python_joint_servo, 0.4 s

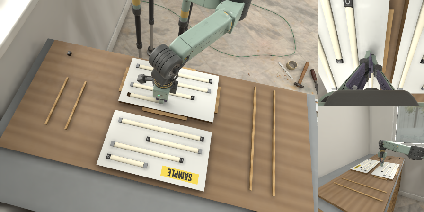R joints -76 100 83 105 79 94 55, 675 183 60, 0 0 -100, 100 8 0, 0. Torso joints 591. Base. Camera 971 246 737, -36 -9 -93, -31 95 3
arm.servo_j([-1.321, 1.741, 1.453, 1.834, 1.377, 1.635, 0.959])
arm.gripper.move(0.000)
torso.move(0.591)
base.move(0.000, 0.000, 0.000)

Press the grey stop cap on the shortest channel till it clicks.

arm.servo_j([-1.318, 1.720, 1.488, 1.840, 1.405, 1.608, 0.957])
torso.move(0.590)
